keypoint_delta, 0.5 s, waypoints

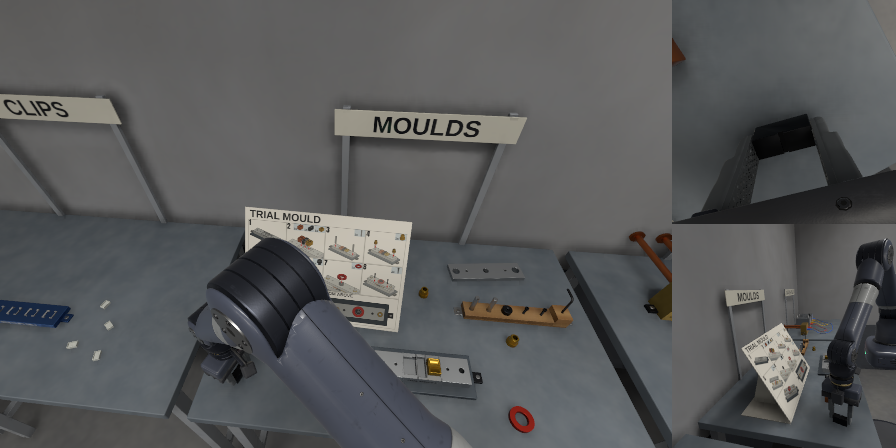R -230 770 306, 1 100 0, -42 0 -91, 45. Base. Camera 795, 0 69 72, 100 0 0

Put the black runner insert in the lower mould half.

R551438500491501492505501508 B500500500
